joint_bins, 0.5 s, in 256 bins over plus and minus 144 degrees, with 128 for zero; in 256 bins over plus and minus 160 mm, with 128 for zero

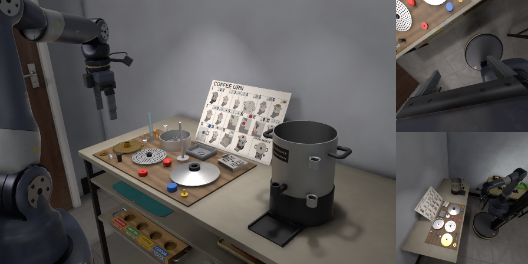R joints -41 13 89 0 78 41, 341 246 1138, 0 0 -100, 0 -100 0, 110. Torso joints 541. Base. Camera 51 -752 1460, 48 79 -38, 84 -54 -6

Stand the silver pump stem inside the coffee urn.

128 128 128 128 128 128 255 128 202 169 133
